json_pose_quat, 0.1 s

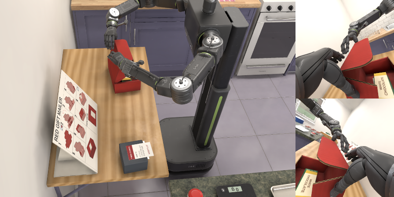R 537 -63 190, -7 54 -84, 27 82 50, 81, tips 11 -14 102, 18 89 104, 3 89 106, -10 90 102, -23 85 87. L 519 70 190, 8 -54 -84, -49 71 -50, 81, tips 12 15 102, 18 -89 104, 3 -90 105, -11 -90 102, -24 -88 86. Base. Camera 565 1305 1200, -12 -68 -72, -99 12 5
{"right": {"position": [0.537, -0.063, 0.190], "rotation": [0.074, -0.122, -0.951, -0.273], "gripper": 0.081, "thumb": [0.011, -0.014, 0.102], "index": [0.018, 0.089, 0.104], "middle": [0.003, 0.089, 0.106], "ring": [-0.010, 0.090, 0.102], "little": [-0.023, 0.085, 0.087]}, "left": {"position": [0.519, 0.070, 0.190], "rotation": [0.035, 0.253, -0.925, 0.282], "gripper": 0.081, "thumb": [0.012, 0.015, 0.102], "index": [0.018, -0.089, 0.104], "middle": [0.003, -0.090, 0.105], "ring": [-0.011, -0.090, 0.102], "little": [-0.024, -0.088, 0.086]}, "base": [0.000, 0.000, 0.000]}

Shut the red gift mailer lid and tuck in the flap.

{"right": {"position": [0.536, -0.061, 0.190], "rotation": [0.074, -0.123, -0.951, -0.274], "gripper": 0.076, "thumb": [0.013, -0.009, 0.104], "index": [0.018, 0.090, 0.104], "middle": [0.004, 0.089, 0.105], "little": [-0.023, 0.088, 0.085]}, "left": {"position": [0.519, 0.069, 0.190], "rotation": [0.034, 0.253, -0.924, 0.283], "gripper": 0.076, "thumb": [0.014, 0.009, 0.104], "index": [0.019, -0.090, 0.104], "ring": [-0.011, -0.089, 0.102]}}
